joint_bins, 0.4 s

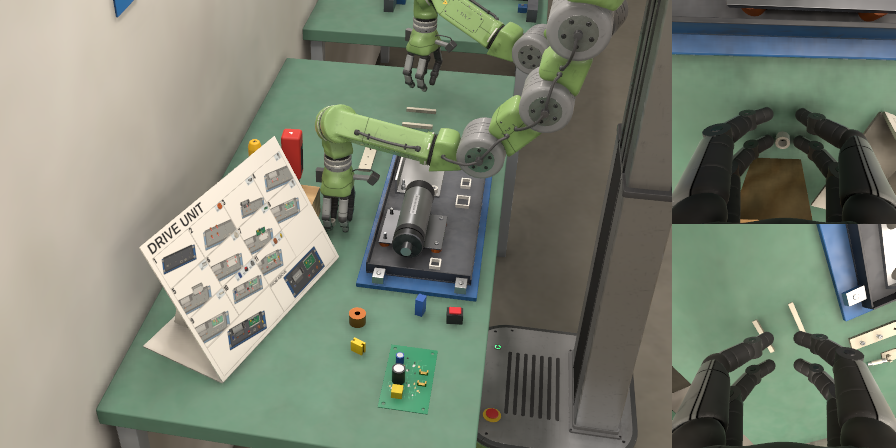R joints 21 -25 62 76 120 148 33, 414 -325 120, 0 0 -100, 41 91 0, 21, tips 19 -19 146, 18 19 147, -18 19 147, -18 -19 147. L joints -5 13 16 69 138 122 52, 537 160 15, -1 1 -100, 1 100 1, 24, tips 18 20 146, 18 -20 146, -18 -20 147, -18 20 147. Torso joints 816. Base. Camera 201 1750 1246, 17 -78 -61, -98 -20 -2

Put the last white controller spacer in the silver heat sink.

128 128 128 128 128 128 128 44 128 128 128 128 128 128 128 128 128 128 128 128 128 128 128 128 128 127 128 29 128 124 128 128 132 128 128 132 128 128 124 128 128 128 128 128
